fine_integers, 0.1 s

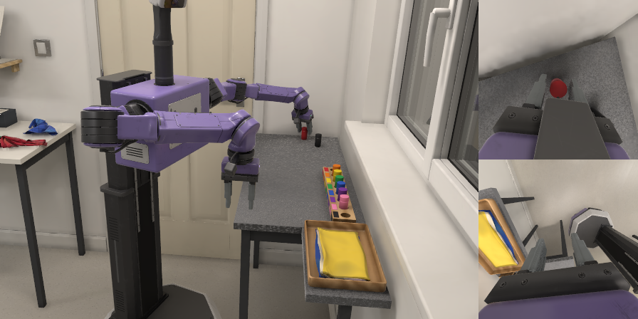R 445 -239 972, 0 0 -100, -94 -33 0, 50. L 274 879 847, 6 43 -90, 99 -14 0, 46. Base. Camera 909 -1235 1515, -40 85 -36, 90 43 2
44511,-23900,97239,-25636,18113,51,5019,27352,87942,84719,-21202,-18335,-4855,4594,0,0,0

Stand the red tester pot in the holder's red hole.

44511,-23902,97239,-25637,18112,50,5019,27355,87943,84720,-21202,-18330,-4879,4194,17,-1,0
